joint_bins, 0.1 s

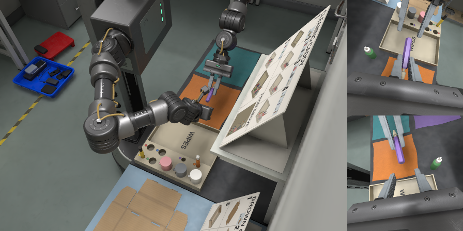R joints 102 66 -104 123 -45 22 -111, 440 -238 175, 5 68 -73, 100 -7 0, 46. L joints 95 9 -96 106 -39 0 -82, 442 -147 177, -4 -71 -70, -100 1 4, 15. Torso joints 688. Base. Camera 735 -1026 1253, -29 53 -80, 92 39 -8

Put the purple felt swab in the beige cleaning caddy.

129 128 128 128 128 128 129 106 129 130 127 132 129 125 144 23 127 128 128 128
